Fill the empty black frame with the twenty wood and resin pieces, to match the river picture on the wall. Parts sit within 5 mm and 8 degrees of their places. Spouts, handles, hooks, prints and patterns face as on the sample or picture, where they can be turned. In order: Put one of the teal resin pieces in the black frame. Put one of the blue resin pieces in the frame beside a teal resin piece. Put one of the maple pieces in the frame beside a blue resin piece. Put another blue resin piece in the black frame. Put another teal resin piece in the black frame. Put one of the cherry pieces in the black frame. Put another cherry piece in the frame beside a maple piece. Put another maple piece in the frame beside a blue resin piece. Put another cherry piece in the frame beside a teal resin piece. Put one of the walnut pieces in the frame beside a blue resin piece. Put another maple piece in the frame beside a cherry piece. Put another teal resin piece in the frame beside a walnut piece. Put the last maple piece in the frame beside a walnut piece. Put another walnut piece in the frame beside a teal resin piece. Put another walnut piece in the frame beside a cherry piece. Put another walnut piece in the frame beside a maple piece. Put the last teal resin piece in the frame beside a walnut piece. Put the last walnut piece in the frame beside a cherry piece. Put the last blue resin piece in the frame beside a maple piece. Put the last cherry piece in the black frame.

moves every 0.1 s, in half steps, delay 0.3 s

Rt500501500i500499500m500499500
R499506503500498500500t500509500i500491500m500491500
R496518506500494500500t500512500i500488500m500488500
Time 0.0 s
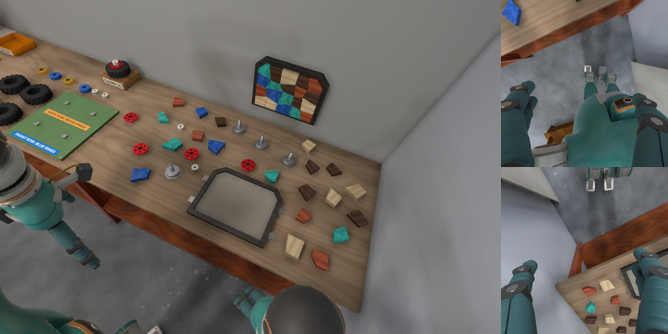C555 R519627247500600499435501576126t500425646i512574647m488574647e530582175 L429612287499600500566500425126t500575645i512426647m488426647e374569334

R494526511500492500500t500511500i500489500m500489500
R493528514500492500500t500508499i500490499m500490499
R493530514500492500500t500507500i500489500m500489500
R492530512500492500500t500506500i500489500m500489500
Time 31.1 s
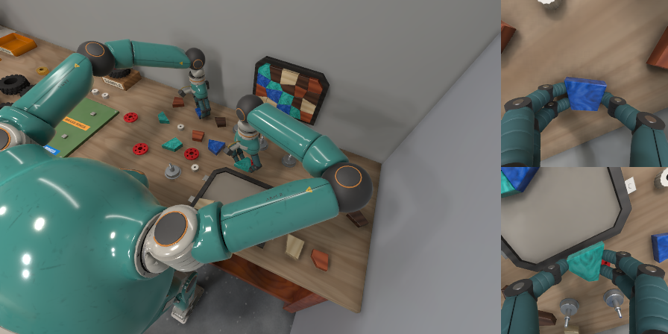C555 R508662363501600500423500563041t500471645i512530646m488527646e552594304 L460679445499600500448500585040t500530645i512470646m488475646e399603408

R464504498500420500500e493504525
R466506497500420500500e491504525
R467510499502420499500
R469516498502420499500
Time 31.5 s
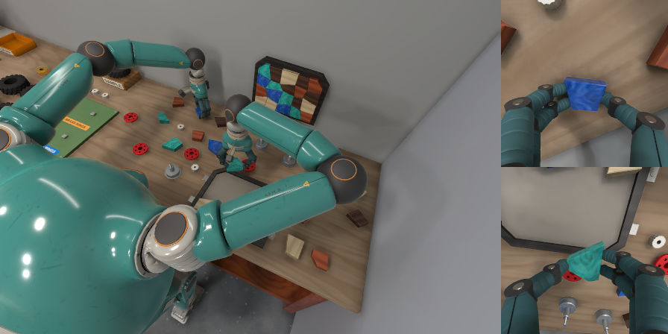C555 R500662362500600500400500508041t500471645i512530646m488527646e551595309 L460680445499600500448500585040t500530645i512470646m488475646e398603409

R475522497500422500500
R480522500500426500500
R488522498500438500500
R493522499500450500500
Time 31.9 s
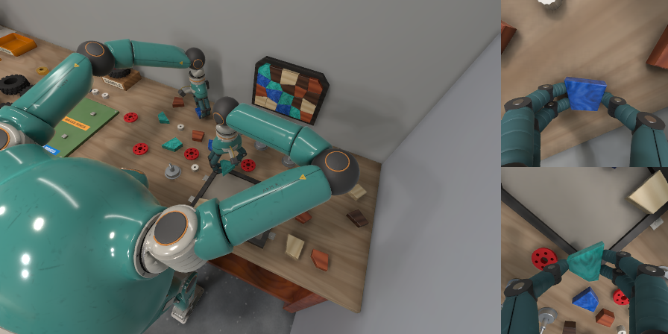C555 R493665362500600501414501450041t500471645i512530646m488527646e550598315 L460680445499600500448500585040t500530645i512470646m488475646e399603408

R498518501502466499500e498504505
R500514500500482500500
R500508500500492500500
hold
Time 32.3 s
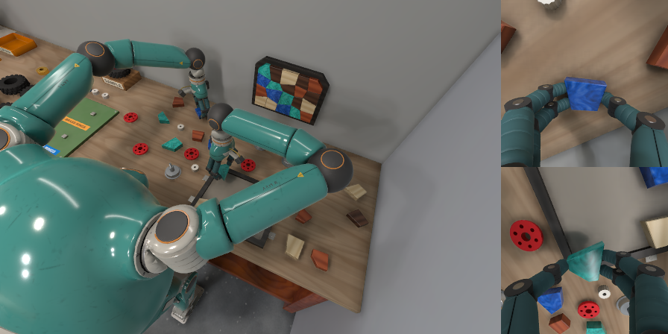C555 R491670362500600500443500418041t500471645i512530646m488527646e549601317 L460680445499600500448500585040t500530645i512470646m488475646e399603408

hold
hold
R504506500500502500500
R506514500500504500500
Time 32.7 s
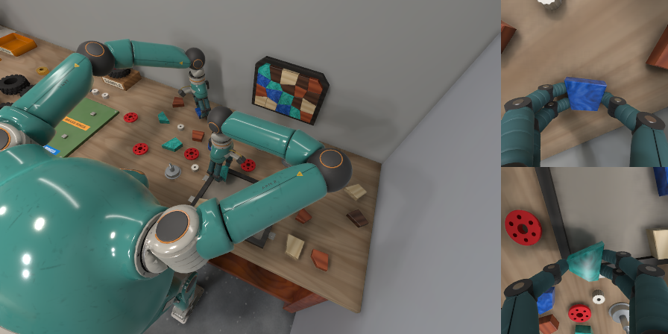C555 R491671362500600501448501415041t500471645i512530646m488527646e549601317 L460680445499600500448500585040t500530645i512470646m488475646e398603408

R504518500
R502520499
R500518500
R500514500
hold
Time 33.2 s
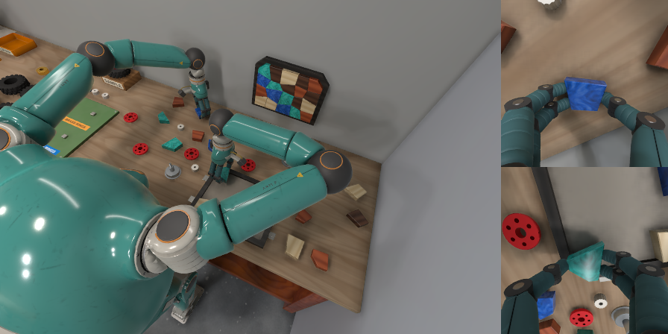C555 R492674362500600501446501416041t500471645i512530646m488527646e550603317 L460680445499600500448500585040t500530645i512470646m488475646e398603408

hold
hold
R498500501t500505499i500495499m500496499 L500488500
R500502500t500499500i500499500m500499500 L499472498500502500500
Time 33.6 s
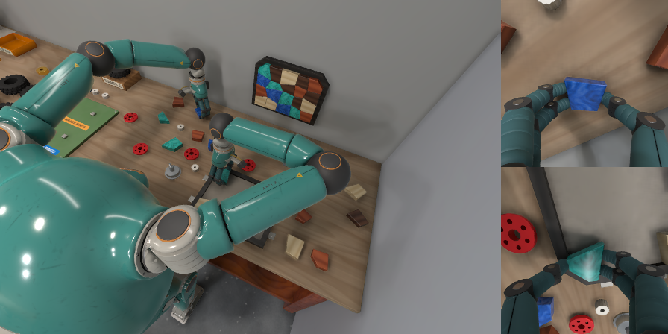C555 R492677362500600501446501416041t500471645i512530646m488527646e550604317 L460680445499600500448500585040t500530645i512470646m488475646e398603408

R500500500t500498500i500502500m500502500 L501450493500520500500
R499496498t500498500i500503500m500503500 L503438481500542500500
R500486500t500497500i500504500m500504500 L512436456502560499500
R502474499500504500500t500500499i500501500m500501500 L517444428501572502500
